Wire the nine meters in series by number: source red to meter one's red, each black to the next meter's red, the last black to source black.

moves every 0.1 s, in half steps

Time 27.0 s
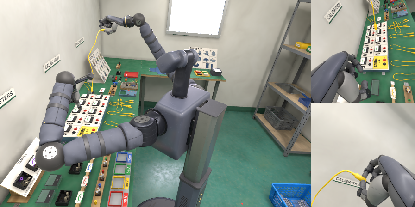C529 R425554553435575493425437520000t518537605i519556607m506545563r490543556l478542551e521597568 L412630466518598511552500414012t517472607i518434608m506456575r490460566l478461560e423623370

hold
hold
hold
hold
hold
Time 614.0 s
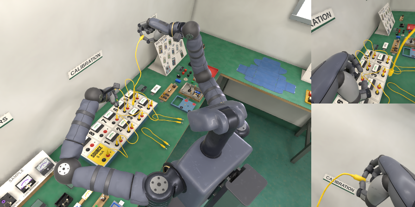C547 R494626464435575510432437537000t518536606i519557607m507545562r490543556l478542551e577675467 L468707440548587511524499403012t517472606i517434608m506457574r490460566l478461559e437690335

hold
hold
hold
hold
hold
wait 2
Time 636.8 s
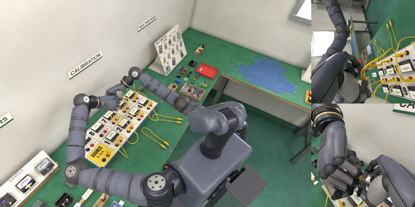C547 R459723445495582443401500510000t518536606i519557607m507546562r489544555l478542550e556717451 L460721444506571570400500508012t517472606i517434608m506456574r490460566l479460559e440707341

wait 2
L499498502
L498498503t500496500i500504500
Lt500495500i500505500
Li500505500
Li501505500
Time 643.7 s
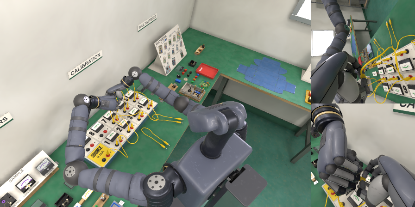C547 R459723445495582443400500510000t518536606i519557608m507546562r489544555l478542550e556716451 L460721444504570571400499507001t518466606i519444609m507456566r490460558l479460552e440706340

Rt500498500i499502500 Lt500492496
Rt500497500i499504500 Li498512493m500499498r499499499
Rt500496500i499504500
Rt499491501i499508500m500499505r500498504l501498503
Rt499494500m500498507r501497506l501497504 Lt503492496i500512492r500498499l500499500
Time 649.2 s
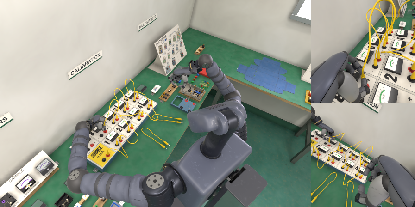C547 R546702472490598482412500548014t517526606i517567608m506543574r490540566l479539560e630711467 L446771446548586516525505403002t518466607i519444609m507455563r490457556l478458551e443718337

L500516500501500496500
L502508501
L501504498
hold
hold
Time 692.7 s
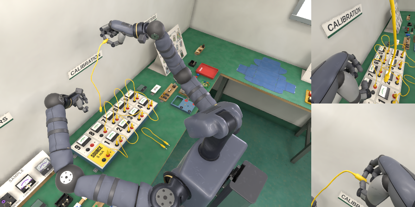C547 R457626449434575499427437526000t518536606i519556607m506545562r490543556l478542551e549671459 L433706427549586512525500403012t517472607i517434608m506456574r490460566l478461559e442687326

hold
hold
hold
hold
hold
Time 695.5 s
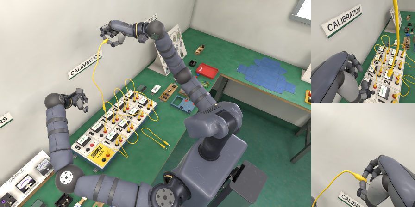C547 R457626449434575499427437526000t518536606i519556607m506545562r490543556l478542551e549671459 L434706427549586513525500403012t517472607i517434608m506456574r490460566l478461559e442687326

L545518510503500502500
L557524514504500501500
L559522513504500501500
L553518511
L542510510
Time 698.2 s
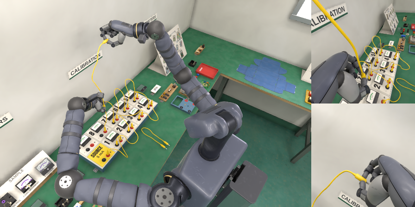C547 R457626449434575499427437526000t518536606i519556607m506545562r490543556l478542551e549671459 L452712432548587515525503403001t518466606i519444608m506456570r490460562l479461556e441691323

Lm500500497l500500498
Lm500500497r500500497l500500498
hold
Lm500500497r500499497l500499498
R500502500 L500502500e500496497
R496512502500498497500 L496512502m500500497r500499498l500499498
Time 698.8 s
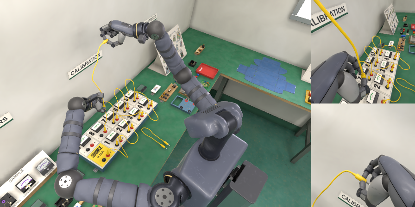C547 R457626449434575499427437526000t518536606i519556607m506545562r490543556l478542551e549671460 L452712432548587515525503403001t518466607i518444609m506456565r490459558l479460553e441690323

R488528506498498496500 L488526506
R478554514496496492500 L479546512502500501500m500499498r499499499l500499499
R470572518494496491500 L470560518500500503500
R466584520493494490500 L466572520
R466588520492494487500e498540506 L466576520m500499500r500499499l500499499e505528521
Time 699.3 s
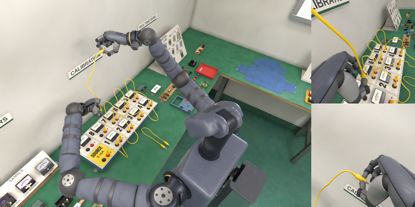C547 R450643453441580493421444526000t518536606i519556607m506545562r490543556l478542551e547679461 L445727436547587515524504403001t518466607i518444609m506455563r490459557l478459551e442697326

R471588516492494487500 L474578516e506528519
R479586512492494487500 L483576510500500503500e507536515
R487586508492494487500 L491578506e508540506
R494588505492494487500 L493578503
R496588502492494487500 L497580500
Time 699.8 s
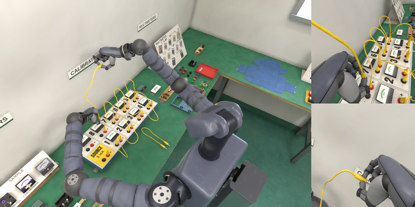C547 R446667455452586484414456525000t518536606i519556607m506545562r490543556l478542551e548691462 L441748438546588515524504403001t518466607i518444609m506455563r490458556l478458551e444706330

R496586502492494487500 L499580502
R498582503492494487500 L499576502
R498576503492496487500 L497570500
R498560503494496491500 L499552502
R499538502497498493500 L500534500
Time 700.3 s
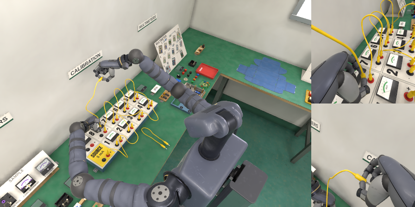C547 R445686456461589477409466524000t518536606i519556607m506545562r490543556l478542551e549701462 L441765438546588515524504403001t518466607i518444609m506455563r490458556l478458551e447716332

R500518500 L500516500
hold
hold
hold
hold
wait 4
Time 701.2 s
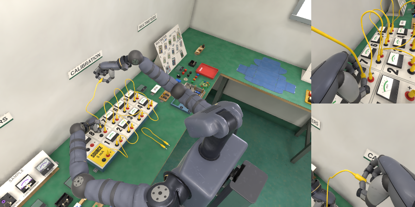C547 R445688456462590477408468524000t518536606i519556607m506545562r490543556l478542551e549702462 L441767438546588515524504403001t518466607i518444609m506455563r490458556l478458551e448717332

R500510500 L500510497
R500524500 L500522497e502504501
R498538499 L500532497
R498546499497498500500 L498532499499500502500
R498542499 L501526498
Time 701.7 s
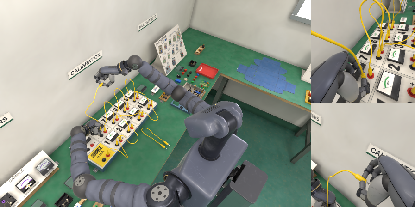C547 R445696456462589475408468523000t518536606i519556607m506545562r490543556l478542551e551707462 L441773438545588515524504403001t518466607i518444609m506455563r490458556l478458551e449719333

R501530498 L500514500
R501514498 L500506500
R501506498
hold
hold
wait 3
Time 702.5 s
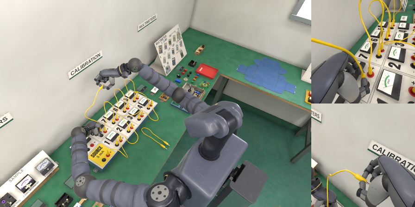C547 R445699455462589475408468523000t518536606i519556607m506545562r490543556l478542551e552710462 L441775438545588515524504403001t518466607i518444609m506455563r490458556l478458551e449720333

L501504498
L501508498t501478485i505522483r500499500
L501508498
L500506500
Rt502518491 L500508500
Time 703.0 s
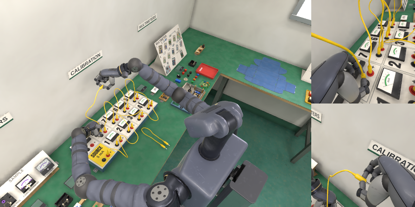C547 R445699455462589475408468523000t518536606i519556607m506545562r490543556l478542551e552710462 L441776438545588515524504403001t518466607i519444609m506455563r490457556l478458551e449721333

L500508500
L500510500
L500512500
L501512498
L501512498
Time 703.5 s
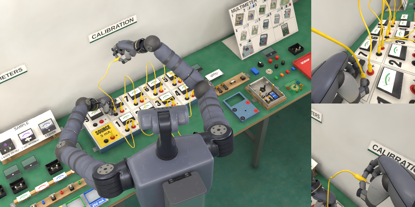C551 R428880624455589496430468564000t518536606i519556607m506545562r490543556l478542551e525891580 L416959611547588492476504403001t517465606i519444609m506455563r490457556l478458551e375903515

hold
L500508500
L500510498
hold
L500512500
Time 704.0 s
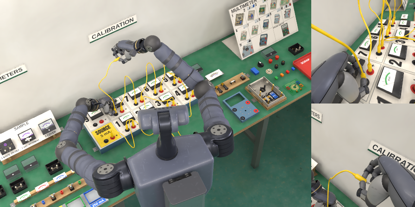C551 R428880624455589496430468564000t518536606i519556607m506545562r490543556l478542551e525891580 L416960611547588492476504403001t517465606i519444609m506455563r490457556l478458551e376904515

hold
hold
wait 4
L500512498
L500516498
L500520498
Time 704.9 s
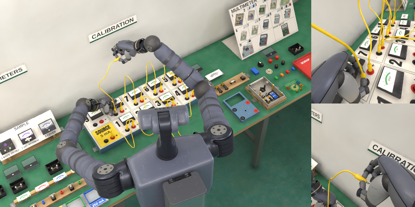C551 R428880624455589496430468564000t518536606i519556607m506545562r490543556l478542551e525891580 L416960611547588492476504403001t517465606i519444609m506455563r490457556l478458551e376904515

L500520498
L500522498
L500524498
L500524498
L502518498498500500500
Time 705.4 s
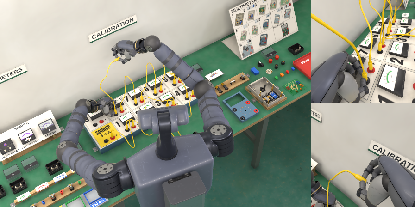C551 R428880624455589496430468564000t518536606i519556607m506545562r490543556l478542551e525891580 L415962611547588492476504403001t516465606i519444608m506455563r490457556l478458551e376905515

L504516497
L506518497
hold
L506522499t504479487
hold
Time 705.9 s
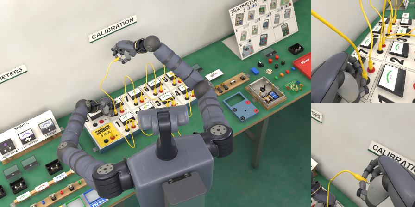C551 R428880623455589496430468564000t518536606i519556607m506545562r490543556l478542551e525891580 L415962611547588493477504403001t516465606i519444608m506455563r490457556l478458551e377905515

L506520497
hold
hold
Lt504478486i505521484
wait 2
L502516498t503483490i504516489
L500512500t501494497i501506497
L500508500t500501500i500499500
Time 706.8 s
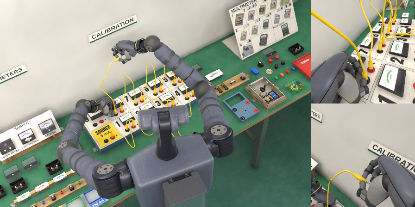C551 R428880624455589496430468564000t518536606i519556607m506545562r490543556l478542551e525891580 L415962611547588492476504403001t517465606i519444608m506455563r490457556l478458551e377905515

L502504500t500502500i500498500
L502502500t499504501i499496500
L502498500t500505502i500495500
L500494498t500507500i499492500m500501505r500501502l500502503
L498492498t501503500m500502507r500502506l500501503
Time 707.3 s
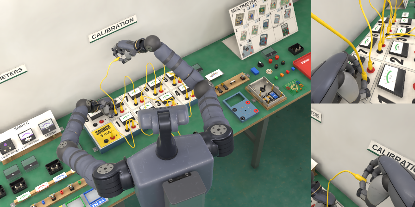C551 R428880624455589496430468564000t518536606i519556607m506545562r490543556l478542551e525891580 L415962611547588492476503403011t516472607i518437608m506456565r490458557l478459552e377905515

L492490501t501501499m500502507r500501504l501502506
L483486506m500500506r500501503l501501503
L473468508504504503500m500500505r500500502l501502504
L467448508508510503500
L469422506513516506500r500500502l500501503
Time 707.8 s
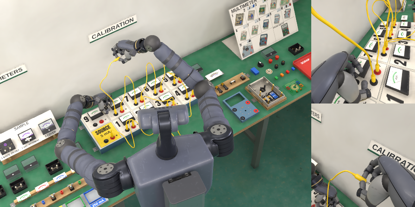C551 R428880624455589496430468564000t518536606i519556607m506545562r490543556l478542551e525891580 L409954612545589493472507404011t517472606i517434608m506457574r490459562l479461558e375902515

L475408503517522508500r500500502
R499502496 L482402498521526509500r500500502e476458497
R497506494498498500500 L487408492523528509500r500500502
R492510487494496497500 L490418481523528511500
R488514480492492497500 L492428471521528511500
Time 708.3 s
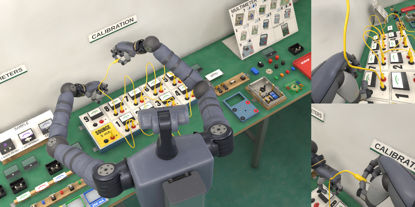C551 R427882622456590493428470563000t518536606i519556607m506545562r490543556l478542551e525891580 L405930610535594501448521417011t517472606i517434608m506457574r490459565l478462559e369893513

R485518476490492497500 L493436465521528511500r500501501
R485522474488492496500 L493440463523528509500
R485522474488490496500 L495440461523528509500
R485520474490490499500 L495442461521528511500e475480473
R483520474490490497500 L495440461521528511500e477476475
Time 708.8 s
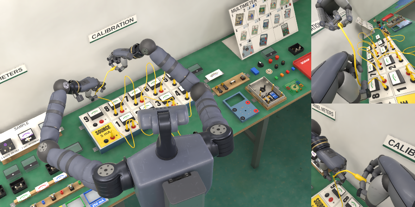C551 R423887615460589480422478559000t518536606i519556607m506545562r490543556l478542551e521893579 L403914601527595513427529438011t517472606i517434608m506457574r490460566l478462559e362889505

R485522474488490496500 L493440461523530509500
R485522474488490496500 L493442461523530509500
R485522474490492497500 L493442461521528511500
R485520474490492497500 L493440463521528511500
R485520474488490496500 L495442463523528509500
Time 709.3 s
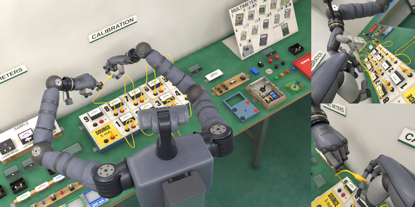C551 R419893607465588468417486554000t518536606i519556607m506545562r490543556l478542551e518895577 L401898591524594526411532467011t517472606i517434608m506457574r490460566l478462559e357884500

R485522474488490496500 L498450467523528509500
R483522474490492497500 L501462474521528511500
R485522476490492497500 L508478487521528511500
R485522474488490498500 L514492498521528511500e505494511
R485522474488490498500 L518502502523528509500
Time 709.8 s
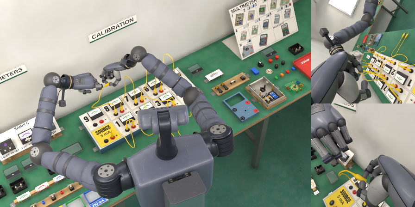C551 R415899600470585457412494547000t518536606i519556607m506545562r490543556l478542551e513897576 L402891587523589539404526497011t517472606i517434608m506457574r490460566l478462559e357883499

R485520476490490497500 L518504504523528509500
R485518476490492497500 L518506504521528511500
R487518478490492497500 L518504504523528511500
R490514483494494497500 L520506505523530511500
R493510489496496497500 L520506505523528511500
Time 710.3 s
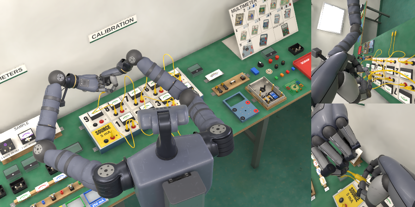C551 R412903594476582449409499542000t518536606i519556607m506545562r490543556l478542551e509898574 L407892589527582551405514527011t517472606i517434608m506457574r490460566l478462559e359884503

L518506504521526511500
L516506504519524509500
L512504502515520506500
L508502501509512505500
L504500501506506503500
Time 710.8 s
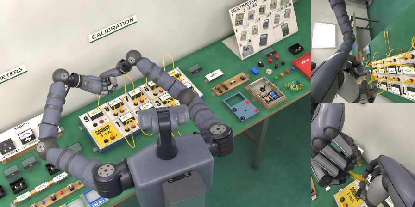C551 R412904594477582448409500541000t518536606i519556607m506545562r490543556l478542551e508898574 L411893590531576557410503544011t517472606i517434608m506457574r490460566l478462559e361885506

hold
hold
L501506504500500498500
L503514508504502497500
L506522513506502497500
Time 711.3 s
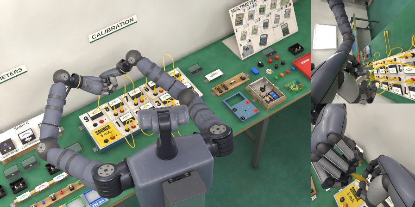C551 R412904594477582448409500541000t518536606i519556607m506545562r490543556l478542551e508898574 L411894591532575558411503546011t517472606i517434608m506457574r490460566l478462559e362887506

L506528513509502495500e502514500
R500500498 L505528509507502495500
L501524504504502497500
L502516500
L502510500
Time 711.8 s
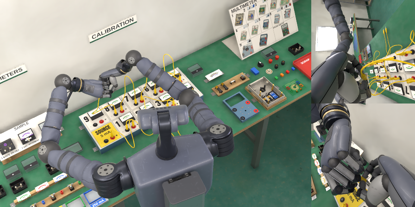C551 R412904594477582448409500541000t518536606i519556607m506545562r490543556l478542551e508898574 L412900593536571561412504547011t517472606i517434608m506457574r490460566l478462559e362890505

hold
hold
L500500498
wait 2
Lt500496500i500505499
Lt500495500
Li501505500
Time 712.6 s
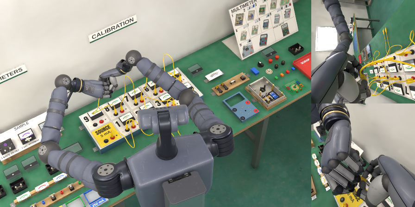C551 R412904594477582448409500541000t518536606i519556607m506545562r490543556l478542551e508898574 L412901593536571561412504547007t517469606i518437608m506457574r490460566l478462559e362891505

Li500505500
Li500505500
Lt500503500i500505500
Li500505500
Lt501497499i501504498
